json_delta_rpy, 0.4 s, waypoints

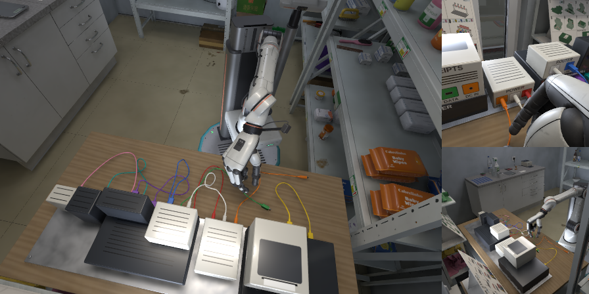R 569 -217 97, 42 23 -88, 41 -91 -4, 9, tips 21 45 177, 22 87 178, 9 62 106, -14 57 94, -30 55 85. Base. Camera 854 -434 810, -54 18 -82, 24 97 5

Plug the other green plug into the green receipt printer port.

{"arm": {"position": {"x": 14.9, "y": 24.3, "z": -39.9}, "rotation": {"roll": -1.9, "pitch": -0.2, "yaw": 22.2}, "grip": 0.07, "thumb": {"thumb_x": 0.0, "thumb_y": 0.4, "thumb_z": -0.4}, "index": {"index_x": -0.4, "index_y": 1.2, "index_z": 0.6}, "middle": {"middle_x": -0.3, "middle_y": -0.6, "middle_z": -0.1}, "ring": {"ring_x": 0.0, "ring_y": 0.0, "ring_z": 0.1}, "little": {"little_x": 0.0, "little_y": -0.3, "little_z": 0.4}}, "base": {"forward": 0.0, "left": -0.1, "turn_left": 0.0}}
